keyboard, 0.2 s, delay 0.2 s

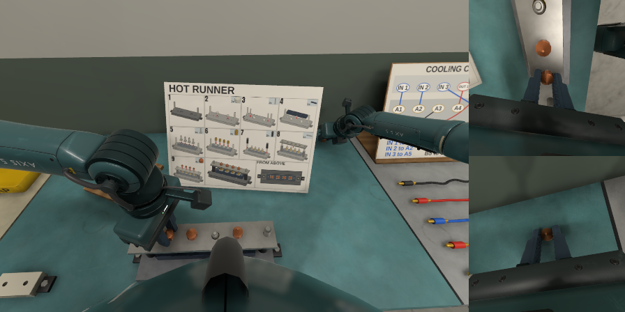R 343 484 577, -2 81 59, 100 0 4, 20. L -131 383 163, 0 100 0, -29 0 -96, 20. Base. Camera 502, 0 71 70, 100 0 0

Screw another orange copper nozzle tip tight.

R> x20 L> e22 x20
